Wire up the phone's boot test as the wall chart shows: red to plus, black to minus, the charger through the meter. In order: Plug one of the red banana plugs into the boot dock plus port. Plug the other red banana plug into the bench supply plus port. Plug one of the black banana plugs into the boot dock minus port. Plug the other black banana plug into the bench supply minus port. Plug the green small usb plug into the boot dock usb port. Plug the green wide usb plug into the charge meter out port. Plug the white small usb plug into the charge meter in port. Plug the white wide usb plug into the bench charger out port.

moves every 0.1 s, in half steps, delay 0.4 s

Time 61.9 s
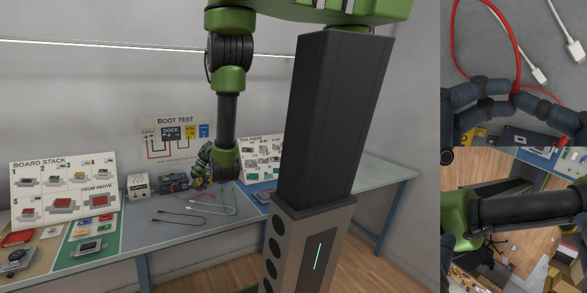C520 R637490487474591468562541567126t500425646i512574647m488574647e661533514 L470650486497600500418497443000t500509628i512490631m488496628e504582412

L366458452500512500500
L364464451501512502500
L362470452501512502500t500496499i500510494m500501500
L361478450501512502500
L360484452500512500500
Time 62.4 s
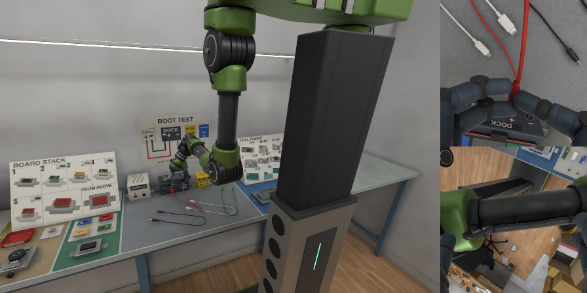C520 R637490487474591468562541567126t500425646i512574647m488574647e661533514 L445638477499600500414499449000t500509628i512490631m488496628e504582412

L358492453500512500500
L357502456500512500500t500494498i500511494m500502500
L358514459500512500500
L365534466501512502500
L379556477501512502500i500512492m500502499
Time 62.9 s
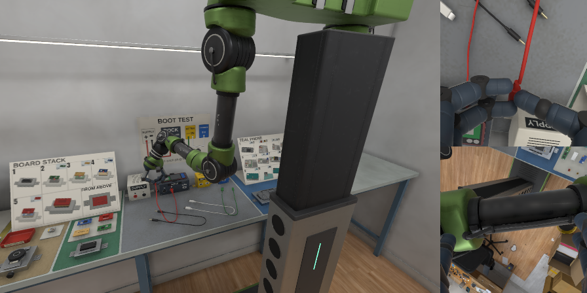C520 R637490487474591468562541567126t500425646i512574647m488574647e661533514 L415632467499600501409500457000t500509629i512491631m488497628e497581418

L415586499501510502500
L456606520500508500500t500493496
L496608537
L523598547
L536580547
